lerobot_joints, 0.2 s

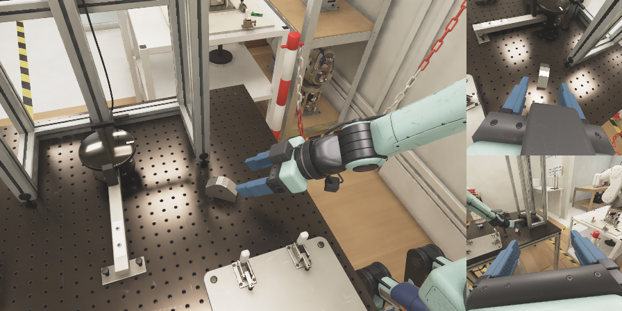R joints -27 -33 -15 133 62 41 69, 237 -71 328, 48 86 -17, 88 -46 14, 94. L joints 84 -12 47 134 -138 19 150, 258 491 85, 45 61 -65, 81 -59 0, 58. Torso joints 213. Camera -100 674 596, 61 -25 -75, -33 -94 5
{"right_j1.pos": -26.6, "right_j2.pos": -32.7, "right_j3.pos": -15.1, "right_j4.pos": 133.4, "right_j5.pos": 61.8, "right_j6.pos": 41.2, "right_j7.pos": 69.4, "right_grip.pos": 100, "left_j1.pos": 83.8, "left_j2.pos": -12.4, "left_j3.pos": 47.1, "left_j4.pos": 134.4, "left_j5.pos": -137.6, "left_j6.pos": 18.9, "left_j7.pos": 149.7, "left_grip.pos": 62, "t1.pos": 213.1}

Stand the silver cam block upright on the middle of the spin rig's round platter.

{"right_j1.pos": -26.6, "right_j2.pos": -32.7, "right_j3.pos": -15.1, "right_j4.pos": 133.4, "right_j5.pos": 61.8, "right_j6.pos": 41.1, "right_j7.pos": 69.4, "right_grip.pos": 100, "left_j1.pos": 83.8, "left_j2.pos": -12.1, "left_j3.pos": 47.1, "left_j4.pos": 134.3, "left_j5.pos": -137.8, "left_j6.pos": 19.1, "left_j7.pos": 149.6, "left_grip.pos": 62, "t1.pos": 213.1}
